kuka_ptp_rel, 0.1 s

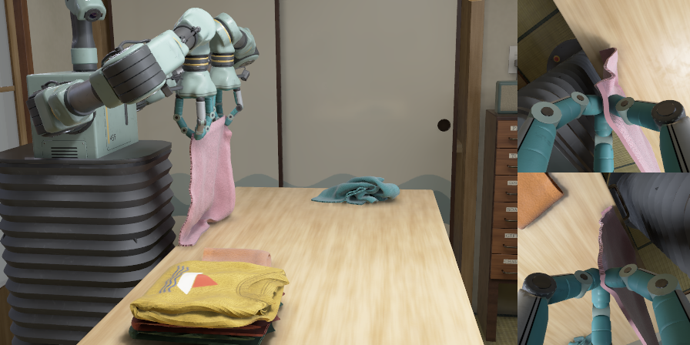R joints 106 40 -74 122 -105 124 104, 358 -144 1092, -5 9 -99, -50 86 11, 1, tips 0 -9 143, 8 4 143, -7 1 143. L joints 110 27 -81 117 -108 129 47, 360 102 1092, -6 9 -99, 100 -1 -6, 2, tips 0 11 144, 7 -4 143, -6 -4 142. Torso joints 332. Base. Camera 764 -1525 1290, -18 96 -20, 98 18 -3

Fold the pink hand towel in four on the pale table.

R: PTP_REL {A1 -0.43, A2 -0.16, A3 -0.89, A4 -1.22, A5 -0.85, A6 -0.42, A7 -1.17}
R: GRIP(9.3)
R: SET_index({index_x -1.1, index_y -0.8, index_z -0.5})
L: PTP_REL {A1 -0.44, A2 -0.06, A3 -1.00, A4 -1.32, A5 -0.60, A6 -0.51, A7 -1.22}
L: GRIP(10.4)
